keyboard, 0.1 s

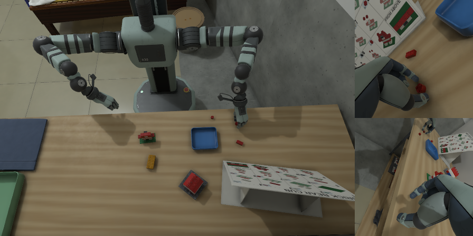R -371 975 526, 4 100 -2, 94 -5 -34, 21, tips 12 15 105, 13 62 105, 5 37 62, -8 34 55. L 253 1024 442, 1 100 -5, -23 5 97, 16, tips 12 -19 104, 13 -59 105, 5 -37 62, -8 -34 56. Base. Camera 1037, -4 91 42, 100 4 0

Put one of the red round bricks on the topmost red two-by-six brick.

R> x1 L> r1 x1 index 0 1 0
